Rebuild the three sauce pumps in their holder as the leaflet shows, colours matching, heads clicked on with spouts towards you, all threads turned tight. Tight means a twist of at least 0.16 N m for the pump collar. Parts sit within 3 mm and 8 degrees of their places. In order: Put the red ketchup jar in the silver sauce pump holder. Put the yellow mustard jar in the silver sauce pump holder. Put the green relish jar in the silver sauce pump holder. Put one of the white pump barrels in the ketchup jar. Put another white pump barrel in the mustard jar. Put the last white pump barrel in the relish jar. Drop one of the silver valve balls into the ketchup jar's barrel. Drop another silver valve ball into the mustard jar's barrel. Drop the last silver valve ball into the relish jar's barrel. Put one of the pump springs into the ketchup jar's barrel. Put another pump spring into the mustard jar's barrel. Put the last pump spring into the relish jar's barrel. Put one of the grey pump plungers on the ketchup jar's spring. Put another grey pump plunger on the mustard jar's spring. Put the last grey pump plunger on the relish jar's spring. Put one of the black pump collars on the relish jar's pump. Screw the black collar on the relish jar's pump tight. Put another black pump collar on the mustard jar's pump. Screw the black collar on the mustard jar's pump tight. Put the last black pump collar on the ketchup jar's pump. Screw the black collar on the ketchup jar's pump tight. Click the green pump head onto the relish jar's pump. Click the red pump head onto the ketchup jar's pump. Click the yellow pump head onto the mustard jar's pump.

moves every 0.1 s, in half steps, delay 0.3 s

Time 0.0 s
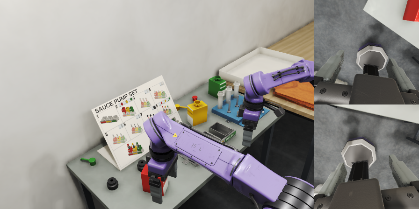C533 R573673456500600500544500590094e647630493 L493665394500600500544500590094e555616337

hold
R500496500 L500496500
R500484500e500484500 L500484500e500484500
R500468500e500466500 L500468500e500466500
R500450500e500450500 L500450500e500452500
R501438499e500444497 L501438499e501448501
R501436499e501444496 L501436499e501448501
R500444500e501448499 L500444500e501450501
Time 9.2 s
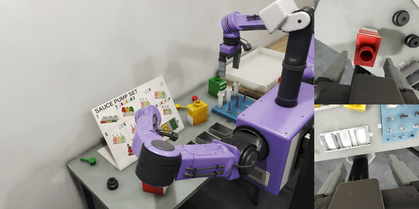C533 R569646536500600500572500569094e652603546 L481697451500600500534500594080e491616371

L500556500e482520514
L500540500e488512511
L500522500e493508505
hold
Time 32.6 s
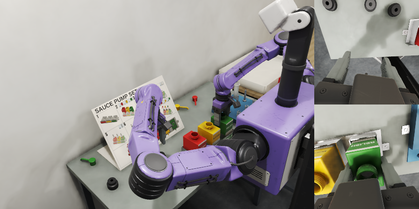C533 R563710530501600500574500568058e636626560 L484677455500600500588500548068e486626372

R500500500500500500510
hold
hold
hold
R500496500
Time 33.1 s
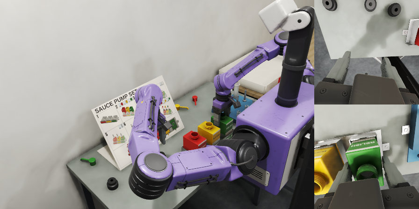C533 R563710530500600500574500568068e636626560 L484678455500600500588500548068e486626372

R500470500
R501438501500500500497
R503404508e530466487
R504388520500500500496e540466485
R509394551e547478486
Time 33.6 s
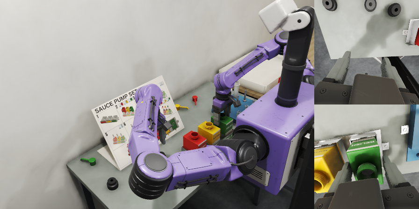C533 R563707531500600500574500568066e637625560 L483678456500600500588500548068e486627372

R513414581500500500494e550492489
R518450612e548512497
R521484626499500499496e540526503
R523516630e529534507 L501500501
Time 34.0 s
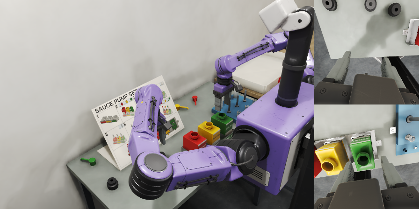C533 R565687538499600500573500568055e646619557 L484678455500600500588500548068e486627372

R523534630501500499493e522538509
R523542628e513538509
R521546623
R519542605
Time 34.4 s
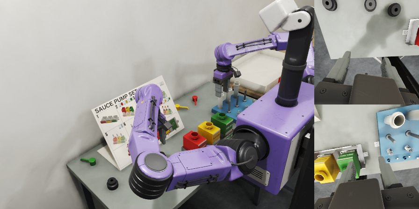C533 R568687560500600499573501568044e652625558 L484678456500600500588500548068e486626372

R513534581
R508520548
hold
R502502504
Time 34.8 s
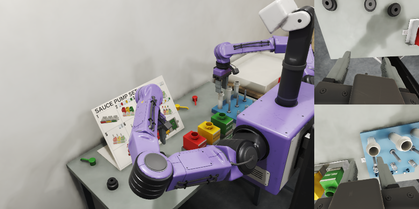C533 R572694579500600499573500568044e653629559 L484678456500600500588500548068e486626372

R501500501
hold
R500504500
R500518500
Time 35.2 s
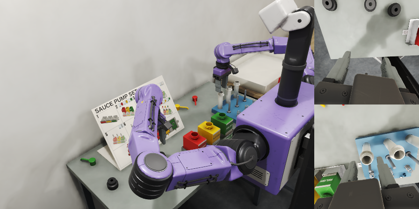C533 R572695582500600500573500568044e652630559 L484678455500600500588500548068e486626372

R500534500
R500538500
R499532501
R500518500
R500508500
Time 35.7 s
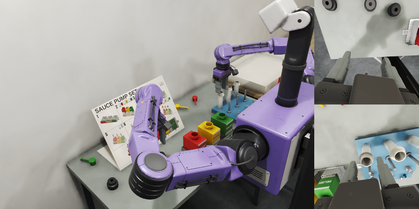C533 R572697582500600500573500568044e652631559 L484678455500600500588500548068e486626372

hold
R500500500500502500478
R500500500
hold
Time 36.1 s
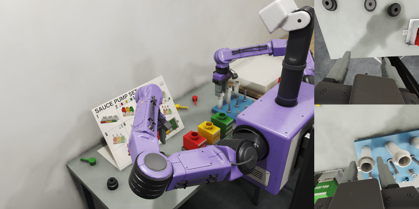C533 R572702582500600500573500568044e652632560 L484678456500600500588500548068e486626372

hold
R500496500
R499472499500500500495
R498446496e504488496
R489418479e501476493
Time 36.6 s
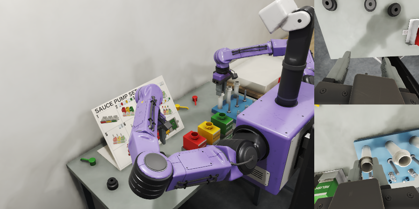C533 R572702582500600500574500567026e652632560 L484678456500600500588500548068e486626372

R479406457e494466492
R465410434e481456491
R456422418e471452490
R451436405e463454491
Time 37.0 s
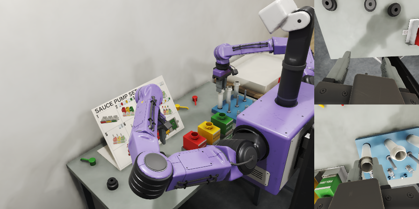C533 R571692580500600500574500567026e652628559 L484678456500600500588500548068e486626372

R449444401
R446452398
R445456397
R444464394e442458481
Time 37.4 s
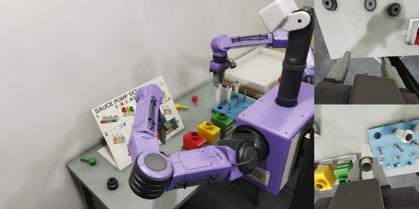C533 R563678566500600501574499567026e646619557 L484678455500600500588500548068e486626372

R446470393e441462479
R444478391e435466477
R443484390e429464471
R443490390e426466469
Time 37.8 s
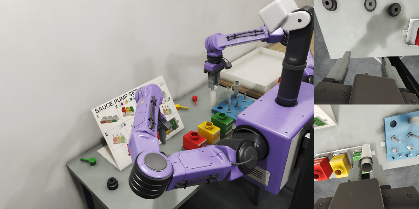C533 R553671547501600501574499567026e635611553 L484678455500600500588500548068e486626372

R440494390e423470463
R441498389e421474459
R441500389e420480455
R443502390e421482451
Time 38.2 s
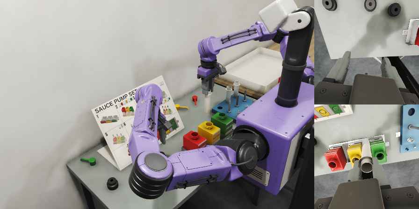C533 R543668528501600501574499567026e622604548 L484677456500600500588500548068e486626372

R444504394e422488449
R453504412
R464504433
R478502462
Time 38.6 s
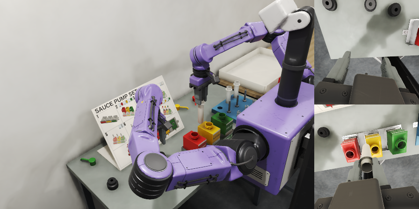C533 R533668508501600501574499567026e607601539 L484678456500600500588500548068e486626372

hold
hold
hold
hold
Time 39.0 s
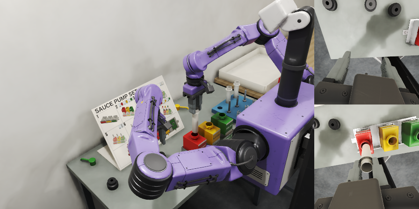C533 R527669497501600500574499567026e601600534 L484678455500600500588500548068e486626372

R501510501
R503518503
R503526503
R501528501
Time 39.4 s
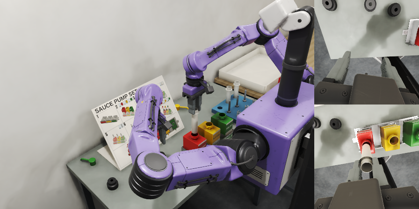C533 R527669496500600500574500567026e601600534 L484678456500600500588500548068e486626372

R500530500
R500532500e492516509
R500532500
R500532500
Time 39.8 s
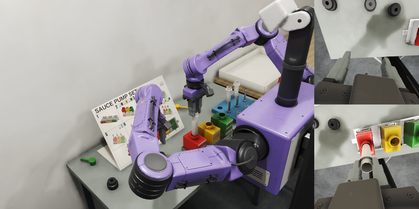C533 R527673497500600500574500567026e600601534 L484678456500600500588500548068e486626372

R500536500
R500544500
R500554500e485524511
R500562500
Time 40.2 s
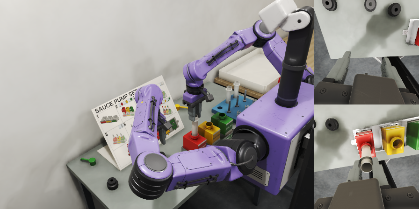C533 R527679497500600500574500567026e598604536 L484678456500600500588500548068e486626372

R500566500
R500564500
R501550499
R501536499
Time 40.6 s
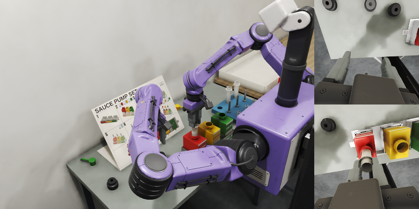C533 R527689497500600500574500567026e595608537 L484678455500600500588500548068e486626372

R500518500
hold
hold
R501502501500500500511
